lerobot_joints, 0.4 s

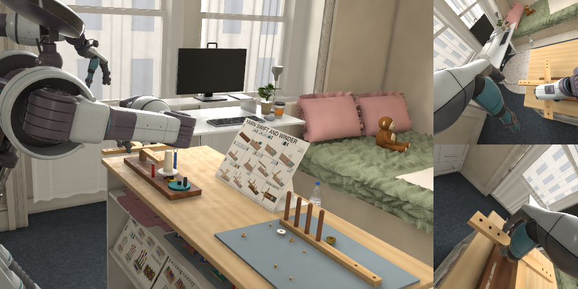R joints 98 -13 -92 78 63 -50 1, 554 492 97, 22 3 -98, -1 100 2, 30, tips 21 33 153, 34 83 155, 8 83 155. L joints 71 119 -40 130 80 -67 61, 454 576 382, 0 0 -100, -82 -57 0, 119, tips 21 14 152, 30 -130 154, 6 -130 154. Torso joints 486. Base. Camera -233 -1396 755, 54 79 -29, 84 -54 7
{"right_j1.pos": 97.8, "right_j2.pos": -12.7, "right_j3.pos": -91.9, "right_j4.pos": 77.9, "right_j5.pos": 62.7, "right_j6.pos": -50.1, "right_j7.pos": 1.4, "right_grip.pos": 25, "right_thumb_x.pos": 21.3, "right_thumb_y.pos": 32.6, "right_thumb_z.pos": 152.9, "right_index_x.pos": 34.0, "right_index_y.pos": 82.9, "right_index_z.pos": 154.9, "right_middle_x.pos": 8.3, "right_middle_y.pos": 83.1, "right_middle_z.pos": 154.7, "left_j1.pos": 70.7, "left_j2.pos": 118.8, "left_j3.pos": -39.8, "left_j4.pos": 130.1, "left_j5.pos": 80.3, "left_j6.pos": -66.8, "left_j7.pos": 61.3, "left_grip.pos": 100, "left_thumb_x.pos": 21.5, "left_thumb_y.pos": 13.7, "left_thumb_z.pos": 151.9, "left_index_x.pos": 29.9, "left_index_y.pos": -129.7, "left_index_z.pos": 153.6, "left_middle_x.pos": 5.8, "left_middle_y.pos": -130.2, "left_middle_z.pos": 154.5, "t1.pos": 486.3, "forward.pos": 0.0, "left.pos": 0.0, "turn_left.pos": 0.0}

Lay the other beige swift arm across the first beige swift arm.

{"right_j1.pos": 97.4, "right_j2.pos": -12.7, "right_j3.pos": -92.2, "right_j4.pos": 77.8, "right_j5.pos": 62.1, "right_j6.pos": -49.8, "right_j7.pos": 1.5, "right_grip.pos": 13, "right_thumb_x.pos": 23.7, "right_thumb_y.pos": 58.6, "right_thumb_z.pos": 144.9, "right_index_x.pos": 31.9, "right_index_y.pos": 70.1, "right_index_z.pos": 151.4, "right_middle_x.pos": 7.7, "right_middle_y.pos": 69.5, "right_middle_z.pos": 149.5, "left_j1.pos": 70.7, "left_j2.pos": 118.8, "left_j3.pos": -39.8, "left_j4.pos": 130.1, "left_j5.pos": 80.3, "left_j6.pos": -66.8, "left_j7.pos": 61.3, "left_grip.pos": 100, "left_thumb_x.pos": 21.5, "left_thumb_y.pos": 13.7, "left_thumb_z.pos": 151.9, "left_index_x.pos": 29.9, "left_index_y.pos": -129.7, "left_index_z.pos": 153.6, "left_middle_x.pos": 5.8, "left_middle_y.pos": -130.2, "left_middle_z.pos": 154.5, "t1.pos": 486.4, "forward.pos": 0.0, "left.pos": -0.1, "turn_left.pos": 0.0}
